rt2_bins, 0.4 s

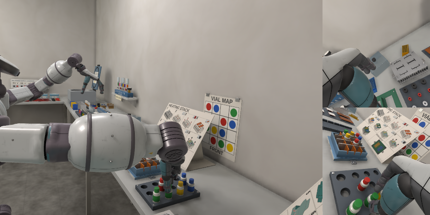R 698 -706 69, 8 10 -99, 77 63 12, 13, tips 21 35 153, 23 81 155, 9 55 93. L 716 339 288, 0 0 -100, -100 0 0, 119, tips 22 14 152, 30 -130 154, 6 -130 154. Base. Camera 268 -1270 458, 55 82 -16, 84 -55 5

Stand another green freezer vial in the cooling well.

0 128 128 128 128 128 128 253 128 133 128 129 121 128 128 128 128 128 128 128 128 128 128 0 128 128 128 128 128 128 128 128 128 128 128 128
